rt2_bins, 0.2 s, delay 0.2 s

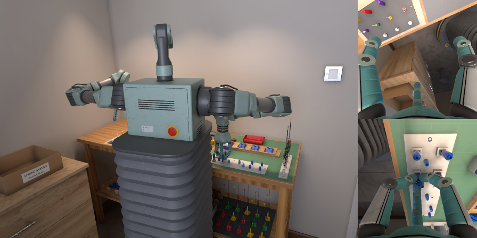R 375 -152 847, 0 0 -100, 79 -61 0, 6, tips 0 -9 145, 11 6 146, -11 5 145. L 374 440 1038, 0 0 -100, 0 -100 0, 142, tips 0 82 147, 71 -41 147, -71 -41 147. Base. Camera -825 -401 1446, 88 37 -30, 37 -93 -5

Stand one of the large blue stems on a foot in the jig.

0 129 129 147 128 128 128 255 128 128 128 128 128 128 128 128 128 128 128 128 128 128 128 0 128 128 128 128 128 128 128 128 128 128 128 128
